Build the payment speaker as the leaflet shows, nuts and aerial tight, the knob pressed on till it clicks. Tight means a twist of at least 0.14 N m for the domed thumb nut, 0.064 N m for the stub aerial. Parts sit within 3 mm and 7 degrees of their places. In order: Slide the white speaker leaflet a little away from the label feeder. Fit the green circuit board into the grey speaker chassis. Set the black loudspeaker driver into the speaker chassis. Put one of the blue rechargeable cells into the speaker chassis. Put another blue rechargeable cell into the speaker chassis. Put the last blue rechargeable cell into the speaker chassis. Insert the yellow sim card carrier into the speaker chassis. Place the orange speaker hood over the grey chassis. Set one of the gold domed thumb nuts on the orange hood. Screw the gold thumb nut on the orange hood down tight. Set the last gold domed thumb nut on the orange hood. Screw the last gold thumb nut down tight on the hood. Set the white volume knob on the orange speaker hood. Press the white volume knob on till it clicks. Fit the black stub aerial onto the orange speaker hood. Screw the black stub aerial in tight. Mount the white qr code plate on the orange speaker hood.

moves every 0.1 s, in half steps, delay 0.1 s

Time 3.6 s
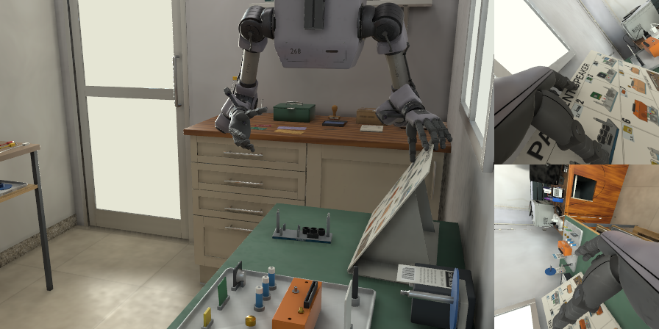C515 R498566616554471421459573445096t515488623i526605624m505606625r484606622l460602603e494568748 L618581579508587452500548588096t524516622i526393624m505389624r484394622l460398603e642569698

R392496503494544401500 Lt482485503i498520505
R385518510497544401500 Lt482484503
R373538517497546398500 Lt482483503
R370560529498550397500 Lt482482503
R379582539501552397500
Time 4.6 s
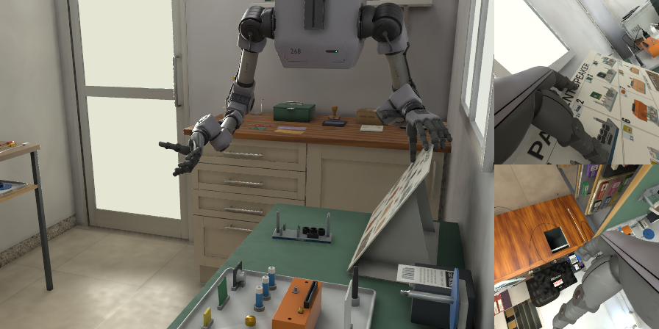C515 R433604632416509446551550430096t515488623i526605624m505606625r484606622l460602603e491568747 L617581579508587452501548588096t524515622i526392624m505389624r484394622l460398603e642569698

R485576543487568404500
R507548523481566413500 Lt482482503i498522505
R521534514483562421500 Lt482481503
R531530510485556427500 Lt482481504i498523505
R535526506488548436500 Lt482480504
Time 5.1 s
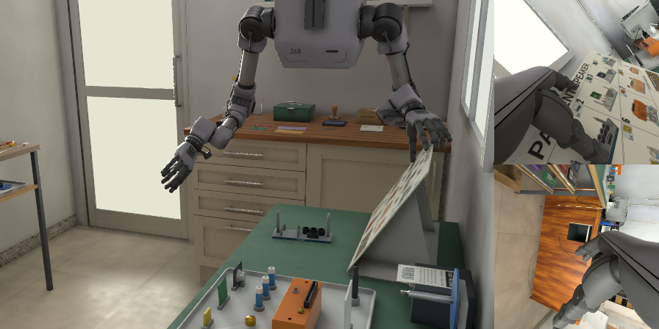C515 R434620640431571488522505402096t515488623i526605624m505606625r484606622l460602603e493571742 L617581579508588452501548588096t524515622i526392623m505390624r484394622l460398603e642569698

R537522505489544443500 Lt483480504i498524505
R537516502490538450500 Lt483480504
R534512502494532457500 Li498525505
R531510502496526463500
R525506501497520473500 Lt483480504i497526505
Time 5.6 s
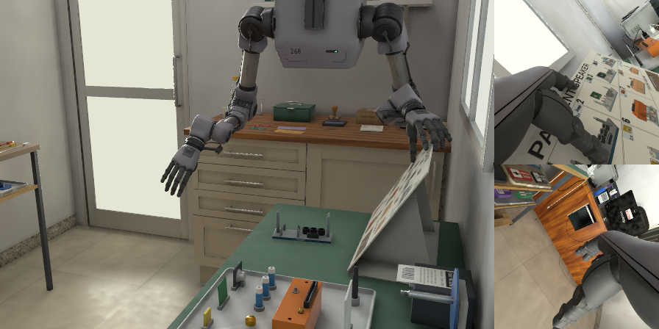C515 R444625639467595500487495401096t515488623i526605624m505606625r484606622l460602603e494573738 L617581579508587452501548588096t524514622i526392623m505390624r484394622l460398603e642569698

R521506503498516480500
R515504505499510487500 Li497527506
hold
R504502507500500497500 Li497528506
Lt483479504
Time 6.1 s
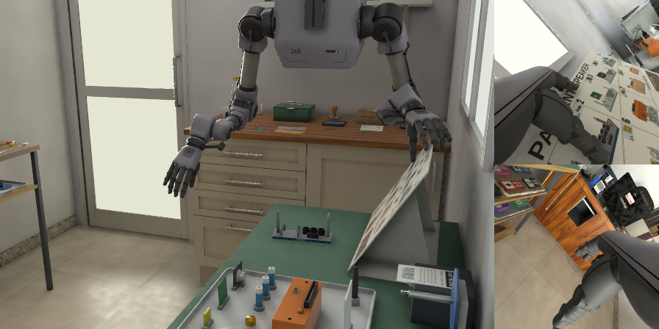C515 R447625639478597501479496402096t515488623i526605624m505606625r484606622l460602603e494574737 L617581579508587452501548588096t524514622i526393624m505391624r484394622l460398603e642569698

Li497527505
hold
hold
R504504507 Lt483480503i497528505
R507504510 Lt483481503
R508506512
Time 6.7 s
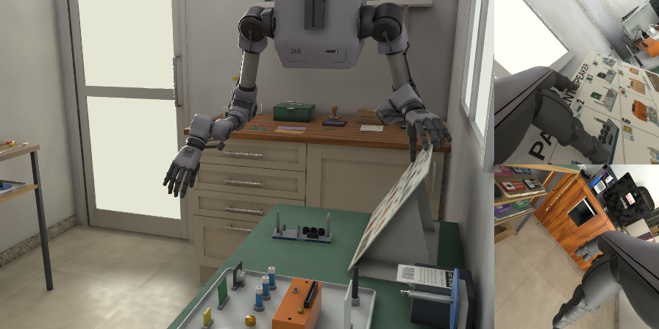C515 R447625639478598501479496402096t515488623i526605624m505606625r484606622l460602603e494574737 L617581579508588452501548588096t524514623i526393624m505391624r484394622l460398603e642569698

hold
hold
Li497529505
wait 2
Rr500499500
Rr502480500l502492504
Rr504448487l508464505
Rr505438457l512440485
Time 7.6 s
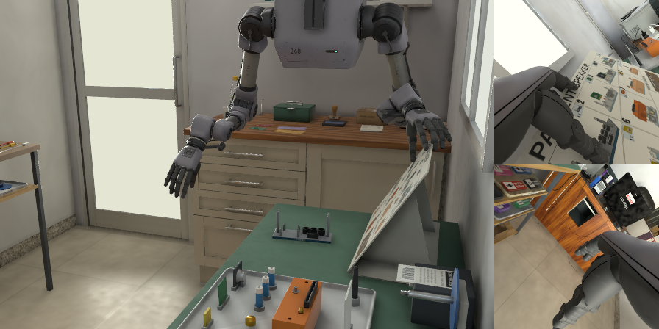C515 R447626640478598501479496402096t515488623i526605624m505606625r486580621l463588609e494573738 L617581579508588452501548588096t524514623i526393624m505391624r484394622l460398603e643569698

Rr503460448l510448457 Lt483480504
Rr500487462l505474455 Li497530505
Rr500499484
Rr500500495l500501491
R504500510500502500500t500501501i500499501m500498500l500501496
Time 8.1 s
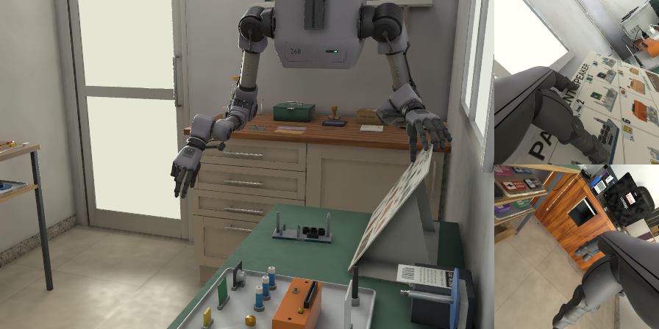C515 R447626640478598501479496402096t515488623i526605624m505606625r489540567l473537562e494573738 L617581579508587452501548588096t524513623i526393624m505391624r484394622l460398603e643569698

R498492531497514506500t500505501i500495501m500495500
R489484556494530511500t500508501i499492501m500492500
R480480583491544517500t500510501i499491500m500490500
R474476599488554519500t500510500i500495498m500489500
R472482603485558522500t500510500i500497498m500489500 Lt483481503i497530505
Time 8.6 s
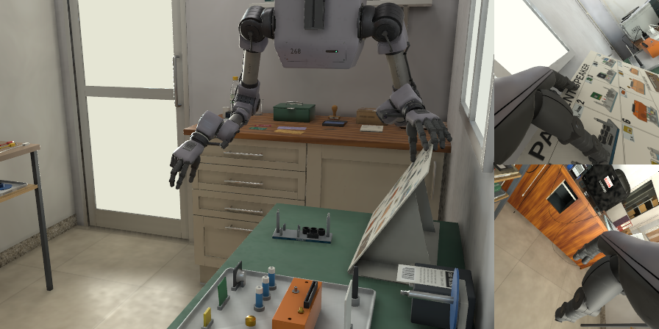C515 R442621655468595502451485414079t515500624i525592626m505594625r489540567l473537560e497567751 L617581579507587452501548588096t524513623i526393624m505391624r484394622l460398603e643569698

R472488598486556523500t500510500i500496499m500489500 Lt482482503
R479494581489548518500t500511500i499493500m500489500 Lt482483503
R487498560492534512500t500511500i499490500m500489500
R492502536497518508500t500511500i499490500m500489500 Li497531505
Rt500510500i499489500m500489500
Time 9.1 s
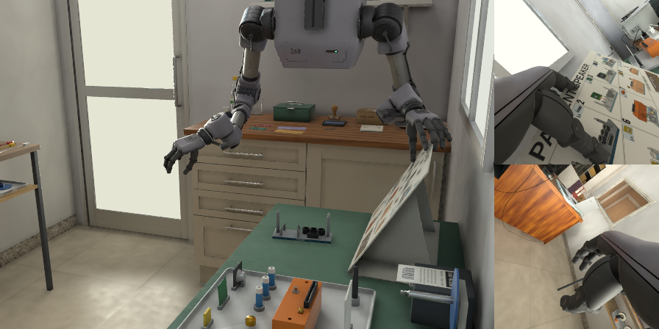C515 R436618673456590507427469439049t515516624i524582625m505577625r489540567l473537560e498560760 L617581579508588452501548588096t524514623i526393624m505391624r484394622l460398603e643569698

Rt500509500i499489500m500489500
R505502506500500500500t500509500i499489500m500490500
Rt500509500i499490500m500495500
Rt500503500i499495500m500496500
Rt500503500i499495500
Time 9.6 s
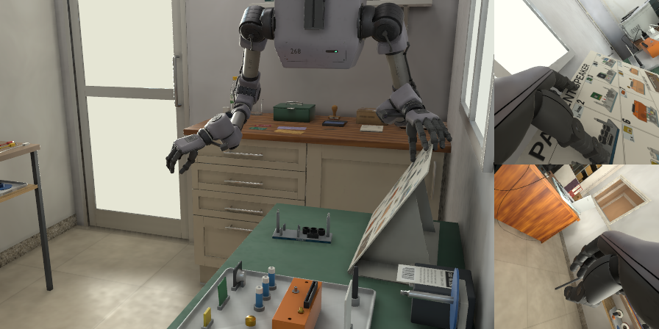C515 R435618673456589507427468440022t515528624i522566626m505564625r489540567l473537560e498560760 L617581579508587452501548588096t524514623i526394624m505391624r484394622l460398603e643569698

Rt500503499i500498499m500497499r500500499
Rt500499500i500499500m500499500 L518540508
Rt500502500i500499500 L517538509
Rt501511497i499494499m500495498r500500499l500500499 L512534511
Rt499500500i500499500m500501500 L508528512
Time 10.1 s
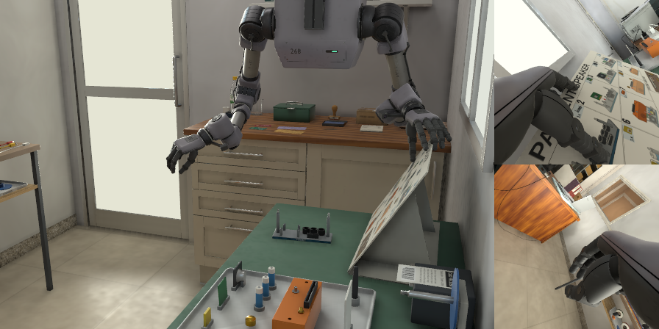C515 R435618673456589507427468440014t516533624i522562625m505561625r489540565l473537559e498560760 L617580579508587452501548588096t523512623i526395624m505393625r484394622l460398603e641570699

Rt499498500r500500501l500500501 L504520513t482483502
Rm500503501r500500501l500500501 L495506518t482484501
Rt500499501 L482492525t482486501
L466476522i498524503
L462472518t487491500i498519502m500524497
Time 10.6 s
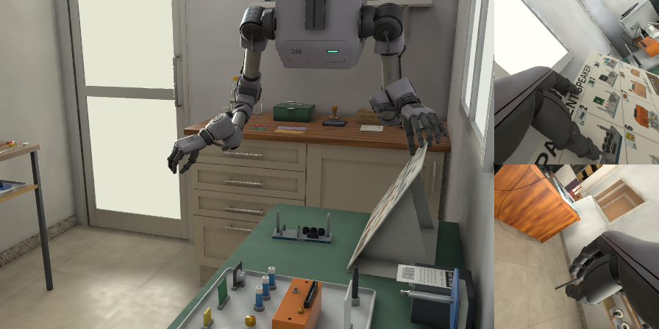C515 R436618673456590507427469440017t515531624i522563625m505562625r489540566l473537560e498560760 L613575583509589455500545589084t512505624i525408628m505405628r484394622l460398603e621574700

L478486512t491494500i499512501m500519497
L496500504500502492500t493496500i499506501m500513497
L504506502t495498500i500502500m500509497
Lt495499500i500499500m500506497
Lt496502499i501495499m500504498
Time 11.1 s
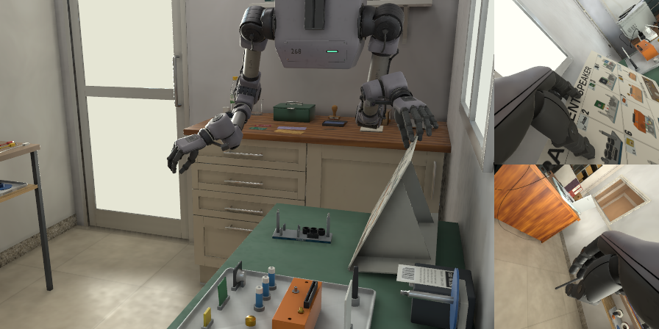C515 R436618673456590507427469440017t515531625i522563625m505562625r489540566l473537560e498560760 L610573585511589456501544590079t510504625i524412629m505409627r484394622l460398603e608575700

Lt497503499i501492498m500503498
Lt498505498i501492498m500501498
L500502497t499506498i501490497m500498498
Lt501506498i501488497m500497499
Lt504505499i502486496m500497499
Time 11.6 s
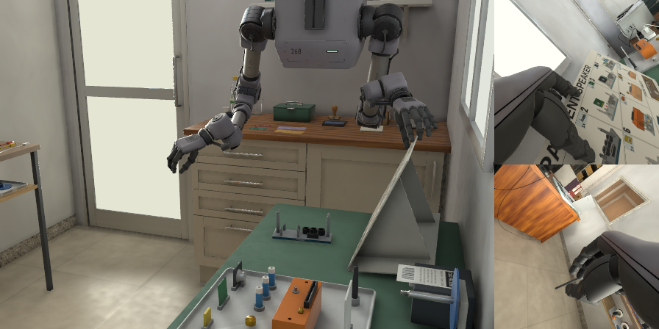C515 R436618673456590507427469440017t515531625i522563625m505562625r489540566l473537560e498560760 L610573585511589456503544590091t510510623i525405627m505401626r484394622l460398603e609575701

Lt505503500i502485495m500497499
Li502486494m500498499
Li501487495m500499500
hold
L504502499501500501500t501500500i501493496m500498500
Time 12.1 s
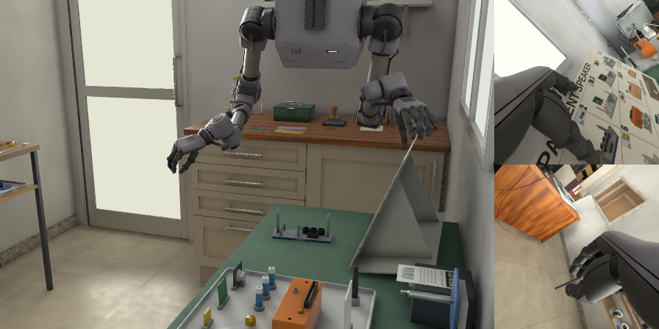C515 R436618673456590507427469440017t515531625i522563625m505562625r489540566l473537560e498560760 L610573584512589455503545589096t514513623i526391623m505396625r484394622l460398603e608575701

L509504498503500503500i500497498m500498500
L516506494503500506500i500502501m500498500
L519508491502500509500i500503501m500498500
L522510491504500510500i500502501
L523512490505500509500
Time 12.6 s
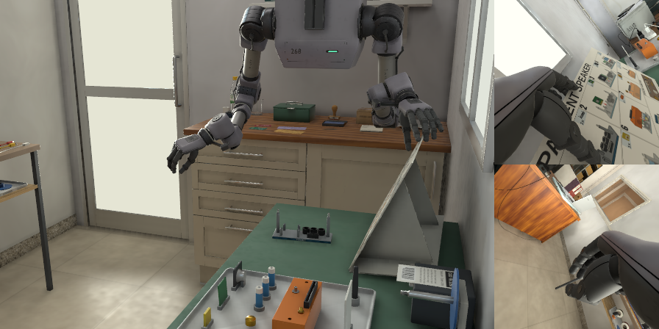C515 R436618673456590507427469440017t515531625i522563625m505562625r489540566l473537560e498560760 L614575583507590458500542591096t515513623i526394624m505394625r484394622l460398603e630574697

L522510491505500509500
L519510491505500509500
L515508492504500507500m500500501
L512506495501500504500
L507502496500500503500
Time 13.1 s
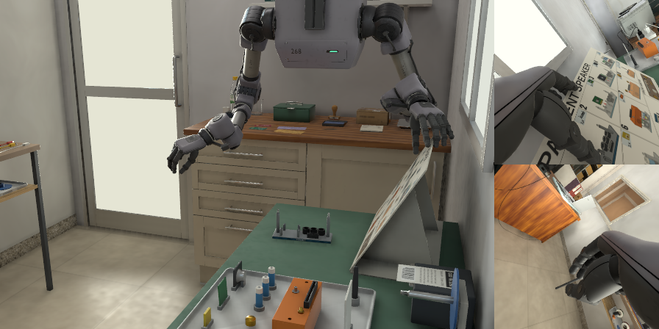C515 R436618673456590507427469440017t515531625i522563625m505562625r489540566l473537560e498560760 L619577581500592461497539592096t515513623i526394624m505393626r484394622l460398603e654566692

L506494497
L507488496i500501500
L510482496
L509476495m500500499
L505470490i500499500
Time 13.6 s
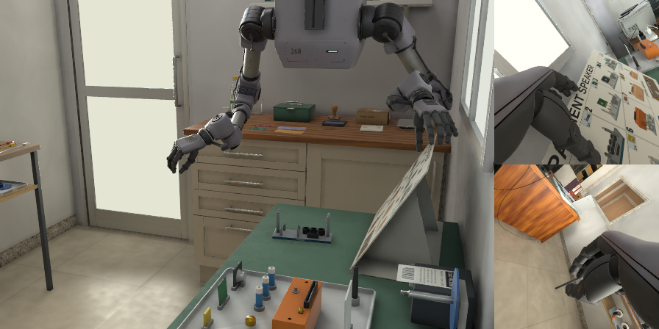C515 R436618673456590507427469440017t515531625i522563625m505562625r489540566l473537560e498560760 L621574580500592461497539592096t515513623i526395624m505393626r484394622l460398603e666558686

L500476492
L500500500500500500500
hold
hold
hold
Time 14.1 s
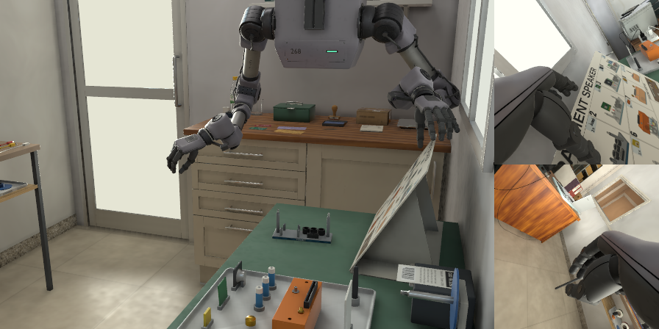C515 R436618673456590507427469440017t515531625i522563625m505562625r489540566l473537560e498560760 L620572579499592461496539592096t515512623i526394624m505393625r484394622l460398603e668557685

hold
L500498497
L495494491497496508500
L487488482493490517500
L480486478492486524500
L474482475492486526500
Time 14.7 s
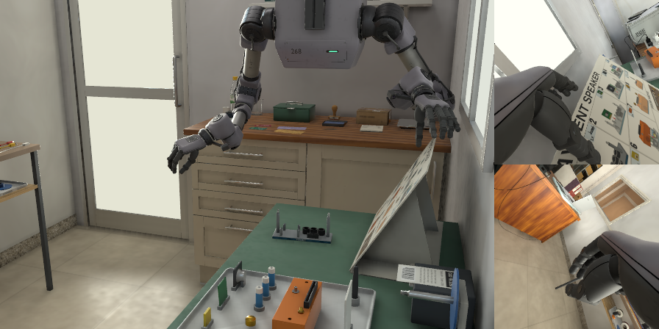C515 R436618673456589507427469440017t515531625i522563625m505562625r489540566l473537560e498560760 L618570576492590457486542590096t515513623i526394624m505393625r484394622l460398603e659564684

L473480473492488526500
L469478471492488526500
L466476471490488528500
L466474474490490528500
L467474476492492526500
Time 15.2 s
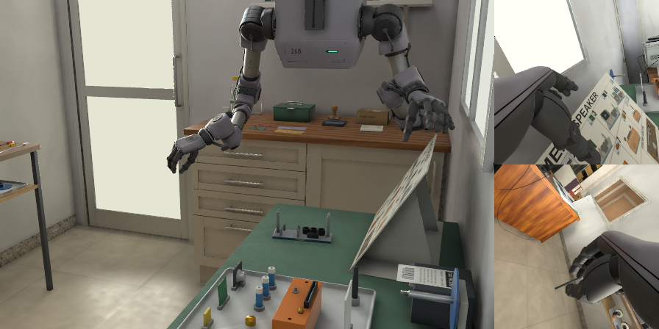C515 R436618673456589507427469440017t515531625i522563625m505562625r489540566l473537560e498560760 L609563568475581448465543584096t515513623i526394624m505393625r484394622l460398603e637576680

L471478480495494521500
L482488489498496513500
L494496497
hold
hold
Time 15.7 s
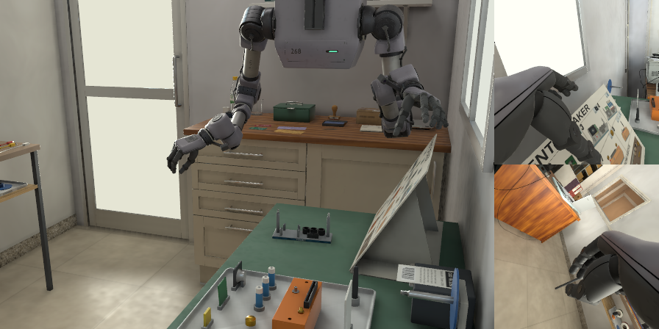C515 R436618673456590507427469440017t515531625i522563625m505562625r489540566l473537560e498560760 L604560565468577445458541581096t515513623i526394624m505393625r484394622l460398603e627579677

hold
R500492500e500492500 L500494500e499492501
R500480500e500480500 L500482500e499480501
R500468500e500466500 L500468500e500466500
R500458500e499458501 L500456500e500460497
R500448500e497456503 L500446500e499460493
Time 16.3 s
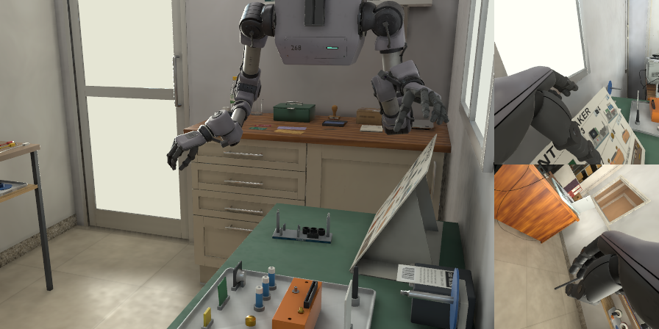C515 R436613673456590507427469440017t515531625i522563625m505562625r489540566l473537560e498554760 L604555565468577445458541581096t515513623i526394624m505393625r484394622l460398603e627573677

R500448500e497456503 L500448500e499460493
R500456500e500458500 L500456500e499460499
R500462500e500460500 L500462500e500460503
R500462500e500460500 L500462500e500458503
R500460500e500458500 L500460500e500458503
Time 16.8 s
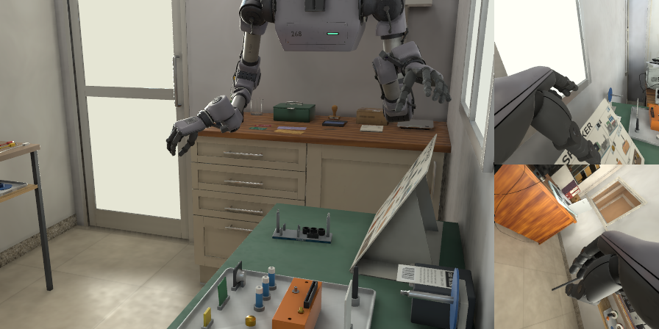C515 R436600673456590507427469440017t515531625i522563625m505562625r489540566l473537560e498542760 L604542565468577445459541581096t515513623i526394624m505393625r484394622l460398603e627562676

R500458500e500460500 L500458500e500458500
R500456500e500458500 L500456500e500458500
R500460500e500458500 L500460500e501458501
R500462500e500460500 L500462500e500460503
R500462500e501462499 L500462500e500460503
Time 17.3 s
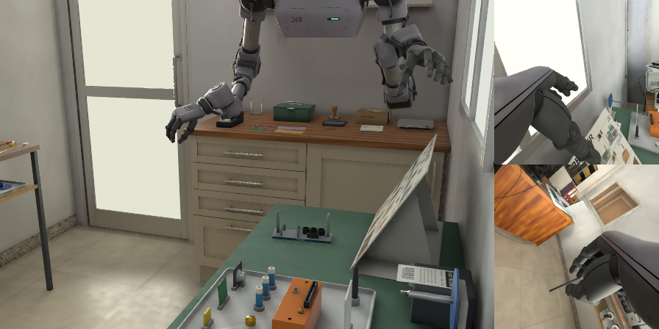C515 R436589674456590507427469440017t515531625i522563625m505562625r489540566l473537560e498531760 L604531565468577445458541581096t515513623i526394624m505393625r484394622l460398603e627550676

R499468499e502462496 L500468500e501458507
R500482500e502472496 L500482500e502468511
hold
hold
hold
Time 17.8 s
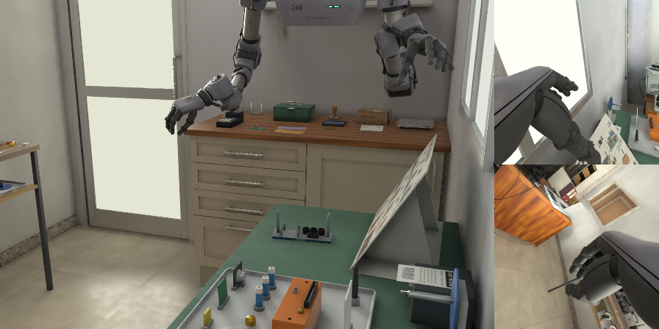C515 R436584674456590507427469440017t515531625i522563625m505562625r489540566l473537560e498525760 L604525565468577445458541581096t515513623i526394624m505393625r484394622l460398603e627544678

hold
hold
B500499501
B499497504
B499493509
L500500500 B498489514
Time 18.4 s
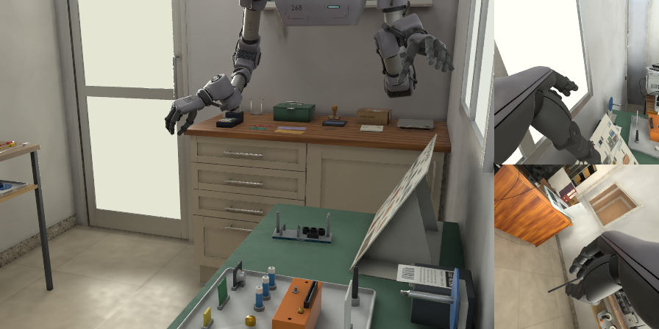C515 R435584673456590506427469439017t515531625i522563625m505562625r489540566l473537560e496525760 L605525566469577445458541581096t515513623i526394624m505393625r484394622l460398603e626544679

R499498499 B497485518
B497481523
B497477528
B496473533
B495470537
